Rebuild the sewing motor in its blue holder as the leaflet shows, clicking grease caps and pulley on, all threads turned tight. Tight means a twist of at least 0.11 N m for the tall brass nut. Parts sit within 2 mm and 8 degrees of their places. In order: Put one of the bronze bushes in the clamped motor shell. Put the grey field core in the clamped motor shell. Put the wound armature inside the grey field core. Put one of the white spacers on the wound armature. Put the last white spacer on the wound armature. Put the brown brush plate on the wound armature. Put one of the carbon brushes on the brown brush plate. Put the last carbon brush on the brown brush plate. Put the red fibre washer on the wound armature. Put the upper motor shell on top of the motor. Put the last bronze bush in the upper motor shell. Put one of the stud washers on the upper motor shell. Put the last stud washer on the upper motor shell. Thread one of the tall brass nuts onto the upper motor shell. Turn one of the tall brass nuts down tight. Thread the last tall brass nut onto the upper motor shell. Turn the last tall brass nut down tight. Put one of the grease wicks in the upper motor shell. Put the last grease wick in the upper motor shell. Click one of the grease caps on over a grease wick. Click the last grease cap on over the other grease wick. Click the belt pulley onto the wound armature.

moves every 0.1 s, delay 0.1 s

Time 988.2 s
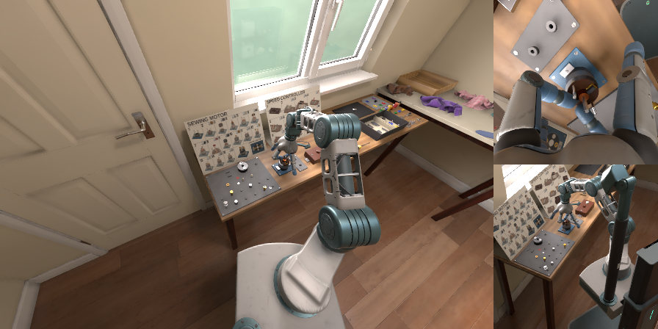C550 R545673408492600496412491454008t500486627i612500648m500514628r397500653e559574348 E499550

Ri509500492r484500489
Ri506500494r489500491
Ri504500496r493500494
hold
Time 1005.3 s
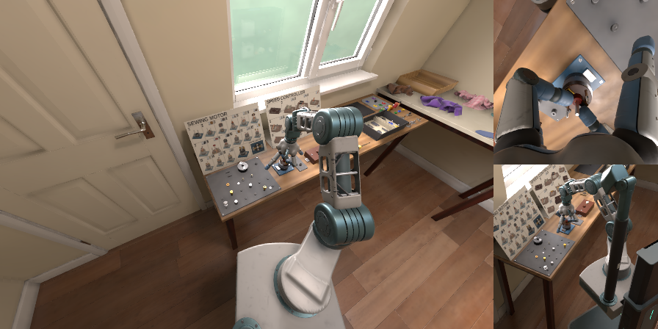C550 R548672404501600501453500589018t500482627i619500642m500518628r383500644e555567344 E499550

Rr495500496
Ri502500498
Rr498500498
Ri501500499
R499497500
R497488500
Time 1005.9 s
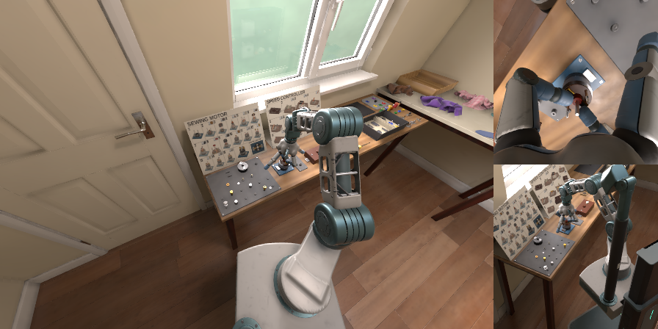C550 R548672404501600501453500589018t500481627i623500639m500519628r376500638e555567344 E499550

R490480499500500501500e500494491
R476477498
R463479498
R456487498
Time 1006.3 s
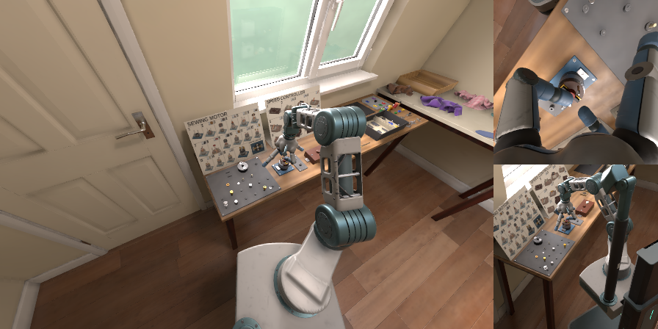C550 R543665404500600501454499589018t500481627i624500639m500519628r376500638e554565341 E499550

R457494498499500500500
R465499498
R472502498
R482505499
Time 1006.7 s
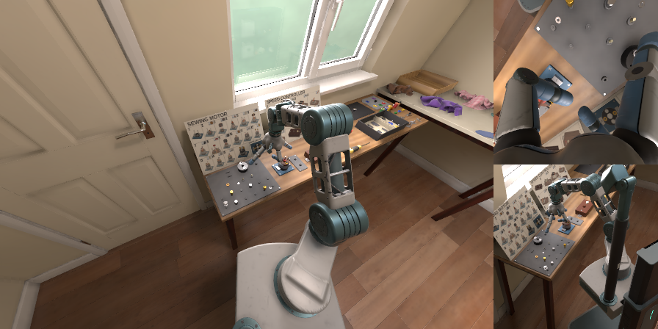C550 R524662402500600500454500589018t500481627i624500639m500519628r376500638e544564341 E499550

R490506500
R496504500
hold
hold
